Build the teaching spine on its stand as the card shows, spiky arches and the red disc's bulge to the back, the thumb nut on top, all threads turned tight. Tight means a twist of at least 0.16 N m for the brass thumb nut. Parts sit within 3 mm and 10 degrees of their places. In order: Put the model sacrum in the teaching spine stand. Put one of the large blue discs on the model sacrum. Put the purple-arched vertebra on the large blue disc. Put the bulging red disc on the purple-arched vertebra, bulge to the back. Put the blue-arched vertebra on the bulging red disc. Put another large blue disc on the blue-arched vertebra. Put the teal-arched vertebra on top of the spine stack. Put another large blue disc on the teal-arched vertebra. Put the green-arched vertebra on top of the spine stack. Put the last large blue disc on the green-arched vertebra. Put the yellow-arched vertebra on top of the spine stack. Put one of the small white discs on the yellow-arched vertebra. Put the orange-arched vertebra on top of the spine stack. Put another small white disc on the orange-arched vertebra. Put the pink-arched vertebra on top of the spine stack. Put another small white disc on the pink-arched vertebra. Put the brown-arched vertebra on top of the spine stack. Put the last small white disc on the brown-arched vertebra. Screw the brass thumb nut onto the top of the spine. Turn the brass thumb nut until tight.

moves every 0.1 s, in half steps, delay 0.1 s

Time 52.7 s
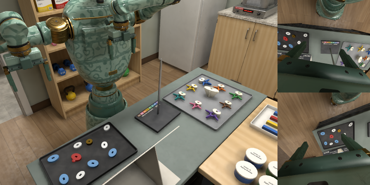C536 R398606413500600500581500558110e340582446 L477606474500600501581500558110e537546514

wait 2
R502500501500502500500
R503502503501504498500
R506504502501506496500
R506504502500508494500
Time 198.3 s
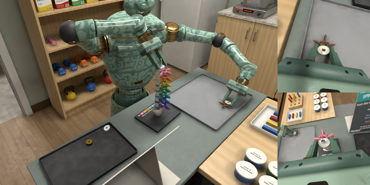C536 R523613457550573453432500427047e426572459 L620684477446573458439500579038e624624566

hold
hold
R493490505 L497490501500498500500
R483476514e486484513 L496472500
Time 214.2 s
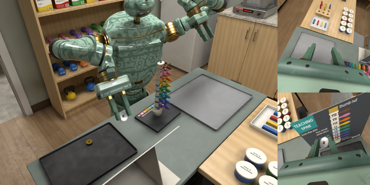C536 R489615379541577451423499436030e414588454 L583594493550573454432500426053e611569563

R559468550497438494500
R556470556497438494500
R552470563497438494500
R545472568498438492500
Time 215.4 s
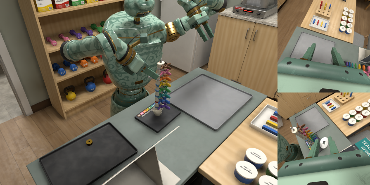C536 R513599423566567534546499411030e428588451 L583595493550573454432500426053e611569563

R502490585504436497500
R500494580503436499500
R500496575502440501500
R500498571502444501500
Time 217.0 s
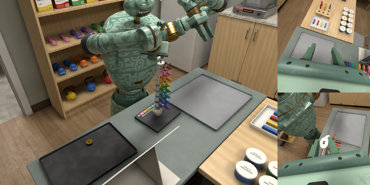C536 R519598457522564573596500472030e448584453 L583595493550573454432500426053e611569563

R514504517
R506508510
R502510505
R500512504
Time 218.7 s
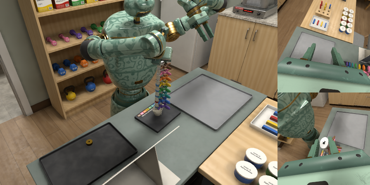C536 R522605460522564574596500471030e447588451 L583595493550573454432500426053e611569563

R499504502500500500510
R499504502500500500507
hold
hold
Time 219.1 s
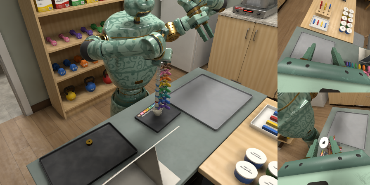C536 R522606461522564574596500471037e446589451 L583595493550573454432500426053e611569563

R498496499
R496484486
R490472472
R481466460497500501500
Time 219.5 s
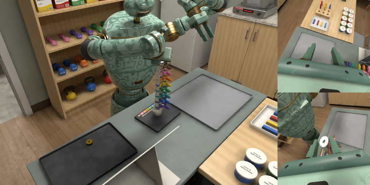C536 R521603457522564574596500471037e448587452 L583595493550573454432500426053e611569563

R469466453
R450474450493502501500
R433492452489504503509
R414516453485504506500
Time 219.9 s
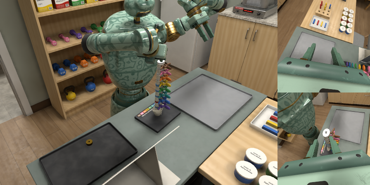C536 R512598447523567570595499469046e446582454 L583595493550573454432500426053e611569563

R404538455483504507500
R401554455480504507500
R400564457479504509500
R405572457477502508500
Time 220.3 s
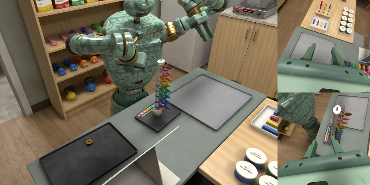C536 R491609437522577560594500466046e428584453 L583595493550573454432500426053e611569563

R411576458477500508500
R411580458476500510500
R414580458475498512500
R416582459474498511500
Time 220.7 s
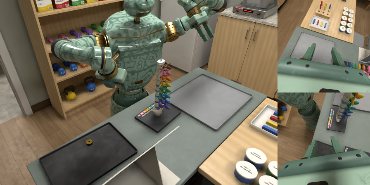C536 R473626428516587546594500467046e413589454 L583595493550573454432500426053e611569563

R418584458475496509500
R418588458475494509500
R424588456474492511500
R426592455472492510500
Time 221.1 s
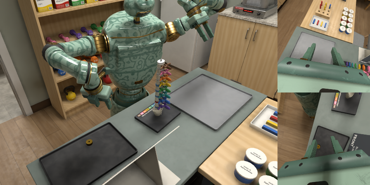C536 R456644419509595529596500471046e402596457 L583594493550573454432500426053e611569563

R431592456470490509500
R437592457470488509500
R446588457471486507500
R457578463475488504500
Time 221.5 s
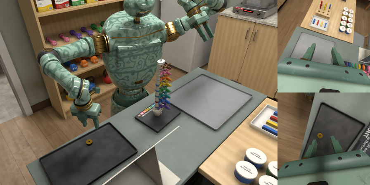C536 R443664409502600510598500479046e394604460 L583594493550573454432500426053e611569563

R468562471479490505500
R484534484
hold
R501498498498500499500
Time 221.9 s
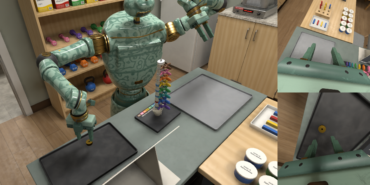C536 R438673405500600501599500483046e392607461 L583594493550573454432500426053e611569563

hold
hold
R501512510
R503524520
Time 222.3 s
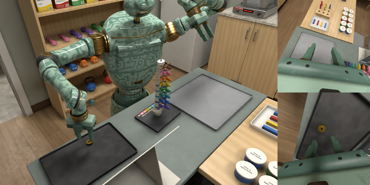C536 R439673406500600500599500484046e392607461 L583594493550573454432500426053e611569563

R502534526
R502538526
R502540522
R500536516
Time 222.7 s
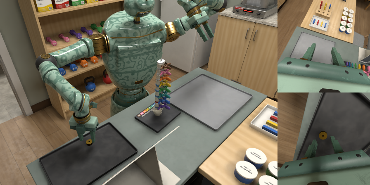C536 R439682411500600500599500484046e390611462 L583594493550573454432500426053e611569563

R499528511
R500518504
R501510503
R500504500
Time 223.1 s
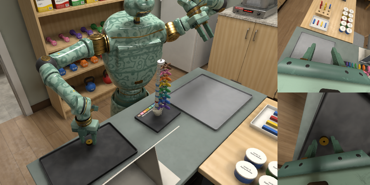C536 R439686412500600500599500484046e390612462 L583594493550573454432500426053e611569563

R500502500
hold
hold
R499498502499500502477
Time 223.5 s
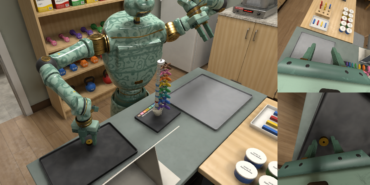C536 R439687412501600500599500484046e390613462 L583594493550573454432500426053e611569563

hold
R499498502500500500500
hold
hold
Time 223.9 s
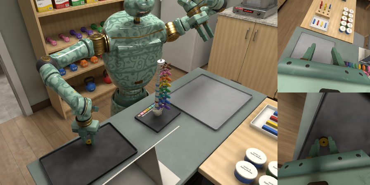C536 R439687412500600500599500484029e390612462 L583595493550573454432500426053e611569563

hold
R504480502500500500490
R507458504
R518436510503502499500e499472502
R527422517e506468497
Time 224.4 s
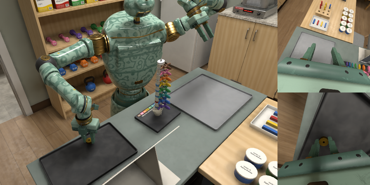C536 R440681412500600500599500483029e389610463 L583594493550573454432500426053e611569563

R544410524505504498500e512460495
R559406530505506498500e522460489
R569404533504506500500
R573404533504506500500
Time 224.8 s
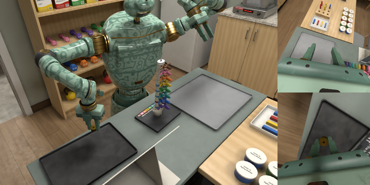C536 R450663417501600503598500480029e393601461 L583594493550573454432500426053e611569563

R574402531503504499500
R575400529501504498500
R576400528
R577402526500502500500
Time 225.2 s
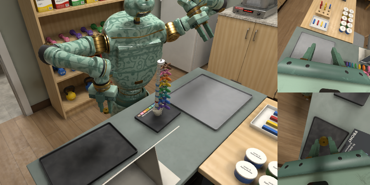C536 R465642424501600504597500477029e403591458 L583595493550573454432500426053e611569563

R578404524
R579406522497500501500
R583408527498496499500
R586414531498494499500
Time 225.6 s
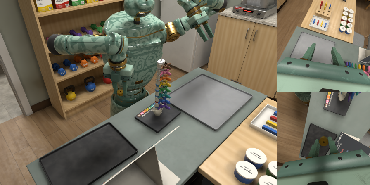C536 R482622429500600503597500476029e418580457 L583595493550573454432500426053e611569563

R590420535498490499500
R593428539497488501500
R592438541496488500500
R590448544496486498500
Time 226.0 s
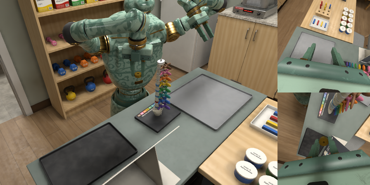C536 R501606436500600502599501483029e437569460 L583595493550573454432500426053e611569563

R578458540496486498500
R561468533497488501500
R535482519498494499500
hold
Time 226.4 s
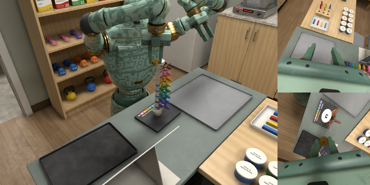C536 R516598444499600500600501492029e450565465 L583595493550573454432500426053e611569563

hold
hold
R502498513
R506500526
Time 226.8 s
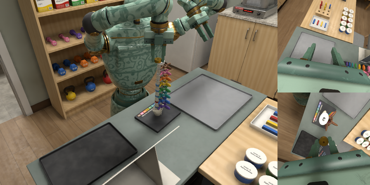C536 R517598444500600500600500492029e450565465 L583595493550573454432500426053e611569563

R509500537
R512500541
R513500543
R513502543
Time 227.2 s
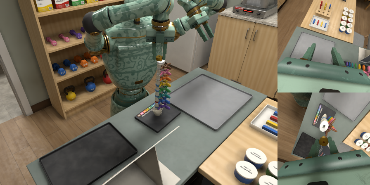C536 R519599452500600500600500492029e450565465 L583595493550573454432500426053e611569563

R511502538
R509502530
R504504518
R501508507
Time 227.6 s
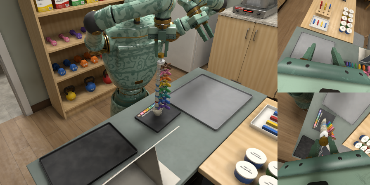C536 R521599459500600500600500492029e451565465 L583595493550573454432500426053e611569563

R499512502
R500514500
R500512500
R499512502
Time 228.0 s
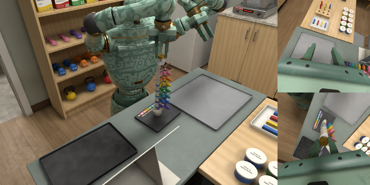C536 R522602459500600500600500492029e451566464 L583595493550573454432500426053e611569563

R499508502
hold
hold
R498502504
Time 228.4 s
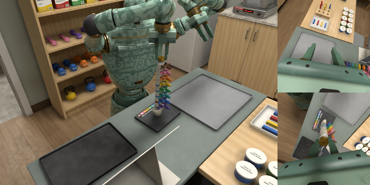C536 R522604459500600500600500492029e451567463 L583595493550573454432500426053e611569563

R498504504
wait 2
R498502504502548501500
R499500502502596501500
R499500502503616499500
R499500502503618499500e503514490
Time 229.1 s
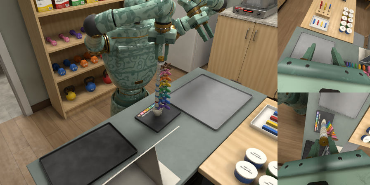C536 R522604459500600500587500451029e451568463 L583595493550573454432500426053e611569563

R497500501502618501500
R497500501502618501500
R497500501502620501500
R497500501503618499500
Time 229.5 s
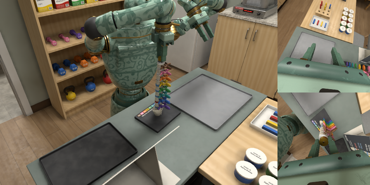C536 R522604459500600499520499402029e452570461 L583595493550573454432500426053e611569563

R497500501503618499500e503516490
R497500501503618499500
R497500501502618501500
R497500501503618499500
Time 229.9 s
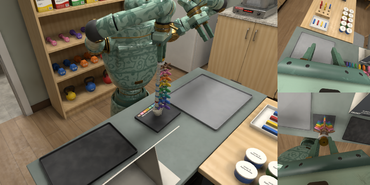C536 R522604458500600499439500421029e453572460 L583595493550573454432500426053e611569563

R496500503503618499500e508520489
R496500503502618501500
R496500503502618501500
R496500503501618498500
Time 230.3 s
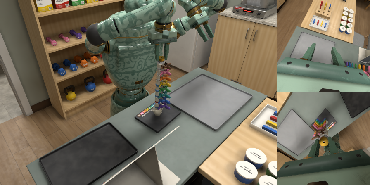C536 R522604458500600500400500495029e454576458 L583595493550573454432500426053e611569563

R496500503501618498500
R496500503503618499500e499504497
R496500503502618501500
R496500503502618501500e500500500
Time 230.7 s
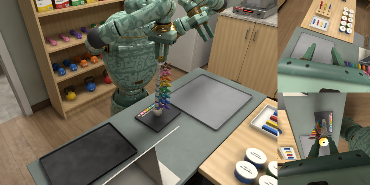C536 R521604458500600500431500572029e454577458 L583594493550573454432500426053e611569563

R496500503502618501500
R496500503502618501500e497498501
R496498503502618501500
R496498503502618501500
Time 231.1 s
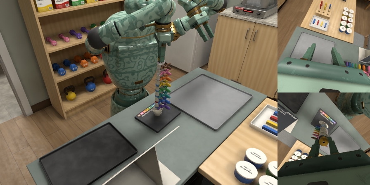C536 R521604459500600500509500600029e454577457 L583594493550573454432500426053e611568563

R496496503503610499500
R496496503501602498500e512524491
R496496503501574498500
R496494503503536499500
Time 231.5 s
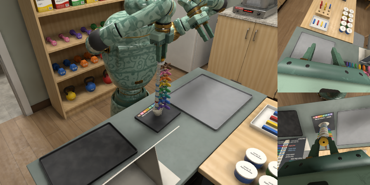C536 R522604459500600500576500564029e457582456 L583595493550573454432500426053e611569563

hold
hold
R496496503500498500512
hold
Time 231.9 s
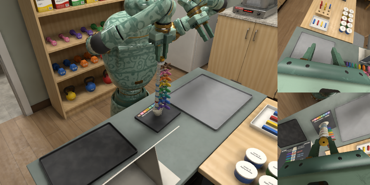C536 R522604459500600500582500558034e457582456 L583595493550573454432500426053e611569563

hold
R500500500500470500500
R500500500500424500500
R499500502500390500500
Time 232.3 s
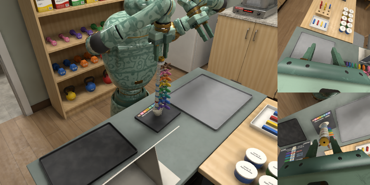C536 R521603459500600500572500570041e456581456 L583595493550573454432500426053e611569563

R499498502498382499500e484474509
R500498500498380499500
R500498500500380500500
R500498500500382500500
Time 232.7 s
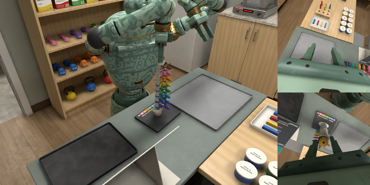C536 R521604459500600500493500600041e454576458 L583595493550573454432500426053e611569563

R500498500498382499500
R498498499498382499500
R499498502500380500500
R499498502500382500500
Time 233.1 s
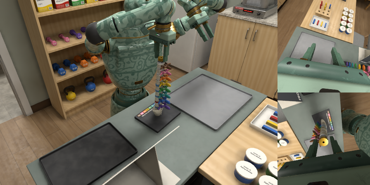C536 R521604458500600500419500559041e452572460 L583595493550573454432500426053e611569563

R502498501498380499500
R500498500498380499500
R499498502498382499500
R499500502498380499500
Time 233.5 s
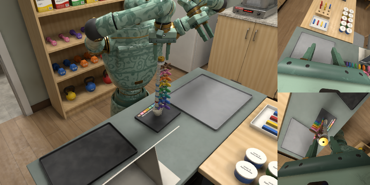C536 R521603458500600500403500477041e451569462 L583595493550573454432500426053e611569563

R499498502498380499500
R502498501498382499500
R502498501500382500500
R499498502499380502500
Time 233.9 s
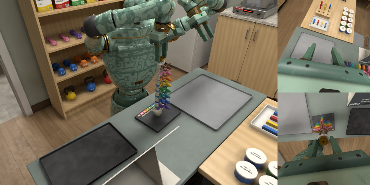C536 R521604459500600500455500410041e451567463 L583594493550573454432500426053e611569563

R499498502498380499500
R499500502498382499500
R499500502498382499500e500504496
R499498502500380500500
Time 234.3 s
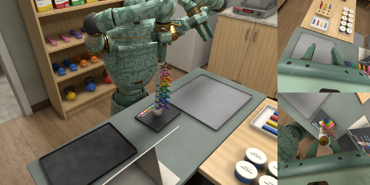C536 R521604459500600500540500408041e451566464 L583594493550573454432500426053e611569563

R499498502500380500478
R499498502498412499500
R499498502498456499500
hold
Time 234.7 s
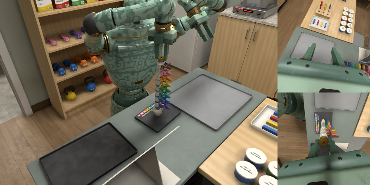C536 R522604459500600500591500457029e450566464 L583595493550573454432500426053e611569563

hold
R498498504500532500500
R498500504500580500500
R498500504502610501500
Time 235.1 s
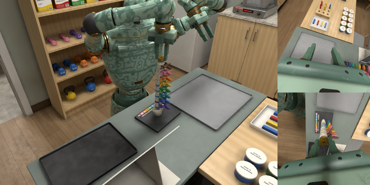C536 R522604459500600500584500445029e451566464 L583595493550573454432500426053e611569563

R499500502502620501500e504512493
R499500502502622501500
R499500502503620499500
R499500502503620499500
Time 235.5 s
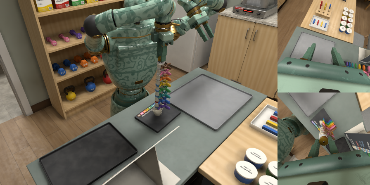C536 R522604459500600500513500401029e451568463 L583595493550573454432500426053e611569563

R497500501503620499500
R497500501502620501500
R497500501502620501500
R497500501500620500500e503516490
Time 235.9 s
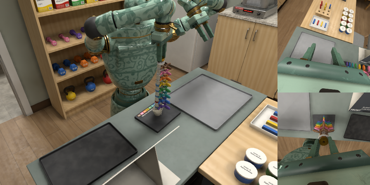C536 R522604459500600500432500426029e452569462 L583595493550573454432500426053e611569563

R497500501501620498500
R497500501503620499500
R497500501503620499500
R497500501502620501500
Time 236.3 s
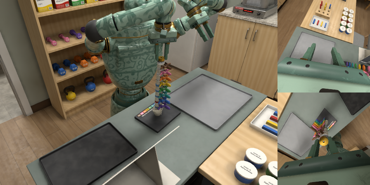C536 R522604459500600500400500505029e452573460 L583595493550573454432500426053e611569563

R496500500500618500500
R496500500500618500500e503520490
R495500502502620501500
R496500503502620501500
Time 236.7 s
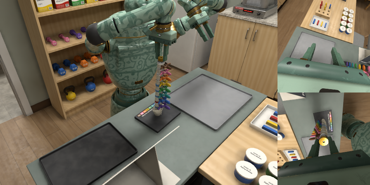C536 R522603459500600500439500579029e454576458 L583595493550573454432500426053e611569563

R496502503502620501500
R496502503503620499500
R496502503503620499500
R496502503502614501500
